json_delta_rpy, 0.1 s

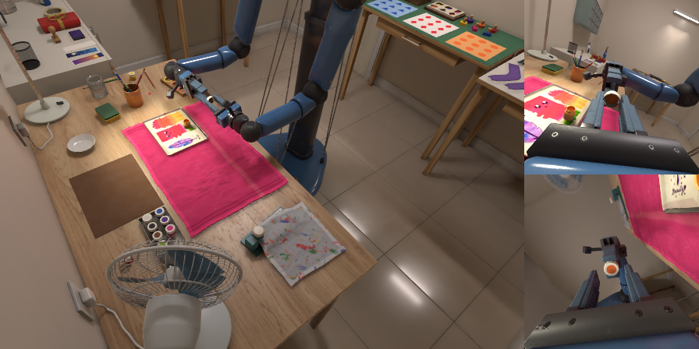R 470 -81 900, 0 100 0, -21 0 -98, 46. L 471 -32 900, 0 -100 0, -98 0 21, 28. Base. Camera 1043 797 1656, -47 -44 -76, -73 69 5

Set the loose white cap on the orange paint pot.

{"right": {"position": {"x": -0.2, "y": 2.8, "z": 0.4}}, "left": {"grip": 0.26}}
